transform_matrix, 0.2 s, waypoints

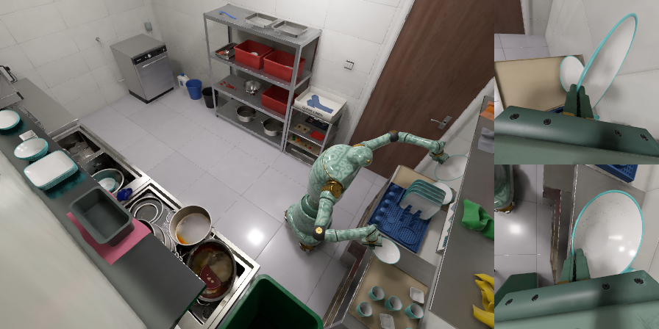R 478 -350 986, 35 19 -92, 85 34 40, 2. L 616 526 1136, 52 36 -77, 83 -43 36, 3. Base. Camera 214 -1317 2499, -40 50 -76, 78 63 1
right matrix: -0.385 0.854 0.351 0.478 0.922 0.337 0.191 -0.350 0.045 0.397 -0.917 0.986; gripper: 0.002
left matrix: 0.209 0.827 0.521 0.616 0.826 -0.435 0.358 0.526 0.523 0.356 -0.775 1.136; gripper: 0.003
base: 0.000 0.000 0.000

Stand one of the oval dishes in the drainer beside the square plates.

right matrix: -0.385 0.852 0.354 0.479 0.922 0.337 0.193 -0.350 0.045 0.401 -0.915 0.987; gripper: 0.000
left matrix: 0.315 0.811 0.493 0.609 0.726 -0.540 0.426 0.489 0.612 0.223 -0.759 1.163; gripper: 0.000
